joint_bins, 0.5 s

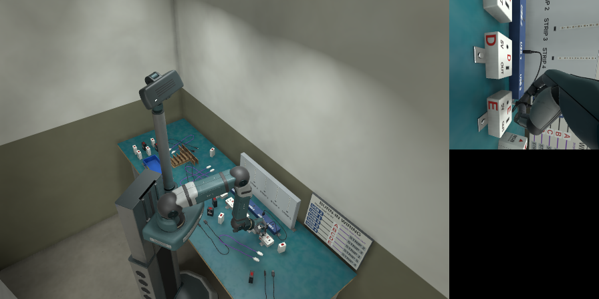R joints -45 73 112 -62 -55, 444 353 57, 69 -1 -73, 8 99 6, 1, tips 17 34 107, 19 53 110, 7 46 62. Torso joints 819. Base. Camera 638 -755 1617, -29 70 -65, 92 40 1

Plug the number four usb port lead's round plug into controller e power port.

128 140 122 111 125 0 128 128 128 128 128 128 128 128 128 128 128 128 128
